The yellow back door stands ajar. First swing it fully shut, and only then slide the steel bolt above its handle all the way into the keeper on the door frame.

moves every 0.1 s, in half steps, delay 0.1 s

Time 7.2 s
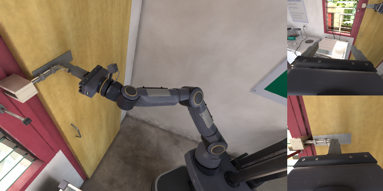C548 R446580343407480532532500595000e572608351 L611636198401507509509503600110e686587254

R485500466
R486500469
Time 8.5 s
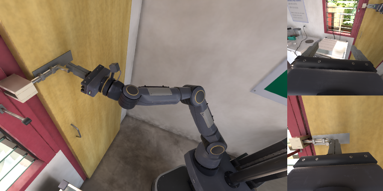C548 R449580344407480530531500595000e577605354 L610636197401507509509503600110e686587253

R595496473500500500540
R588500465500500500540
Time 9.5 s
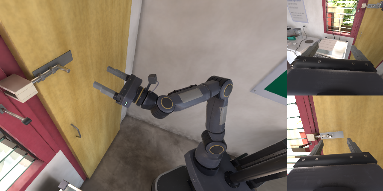C548 R477580336407480530530500595080e600592356 L610636198401507509509503600110e686587254

hold
hold
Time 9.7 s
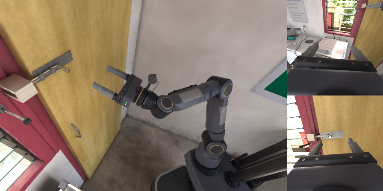C548 R477580337407480530530500595101e600592356 L610636198401507509509503600110e686587254

hold
hold
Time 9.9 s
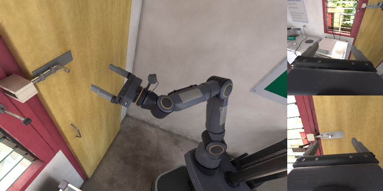C548 R477580337407480530530500595110e600592356 L610636198401507509509503600110e686587254

hold
R503498499
R505496498
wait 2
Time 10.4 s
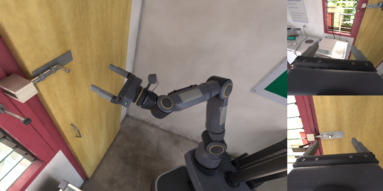C548 R477579336407480530530500595110e601592356 L610636198401507509509503600110e686587254

hold
hold
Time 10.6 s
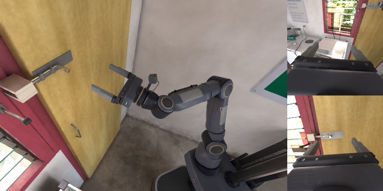C548 R477579336407480530530500595110e601592356 L610636198401507509509503600110e686587254

hold
hold
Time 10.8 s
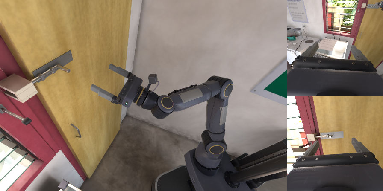C548 R477579336407480530530500595110e601592356 L610636198401507509509503600110e686587254

hold
hold
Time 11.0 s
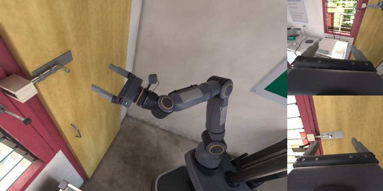C548 R477579336407480530530500595110e601592356 L610636198401507509509503600110e686587254

hold
hold
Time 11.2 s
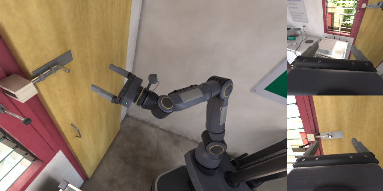C548 R477579336407480530530500595110e601592356 L610636198401507509509503600110e686587254

done
